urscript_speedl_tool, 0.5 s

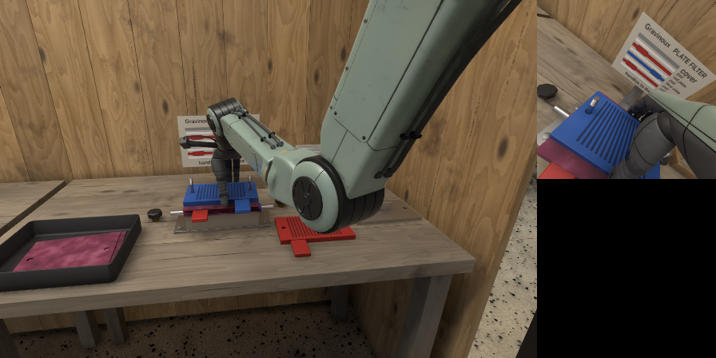R -127 343 772, 0 100 1, -13 -1 99, 115, tips 19 -17 146, 27 131 147, 5 129 148, -17 129 144. Base. Camera 1261, 0 37 93, 100 0 0

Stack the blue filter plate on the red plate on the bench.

speedl(in_tool([0.000, 0.000, 0.000, 0.00, 0.00, 0.00]), a=5)
rq_move(25)
set_thumb([0.001, 0.037, 0.007])
set_index([-0.001, -0.032, 0.012])
set_middle([0.000, -0.011, 0.001])
set_ring([0.001, -0.014, 0.000])
set_base([0.000, 0.000, 0.000])
